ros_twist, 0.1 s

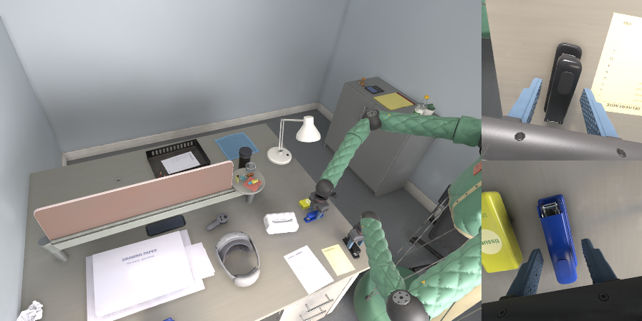R 721 71 47, 0 0 -100, -75 66 0, 52. L 491 181 47, 0 0 -100, 78 62 0, 52. Base. Camera 801 1202 1345, 23 -70 -68, -92 -38 7

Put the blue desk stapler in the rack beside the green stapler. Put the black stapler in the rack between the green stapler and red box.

right_twist: {linear: {x: 0.000, y: 0.000, z: 0.000}, angular: {x: 0.00, y: 0.00, z: 0.00}}
right_gripper: {position: 0.018}
left_twist: {linear: {x: 0.000, y: 0.000, z: 0.000}, angular: {x: 0.00, y: 0.00, z: 0.00}}
left_gripper: {position: 0.018}
cmd_vel: {linear: {x: 0.000, y: 0.000}, angular: {z: 0.00}}
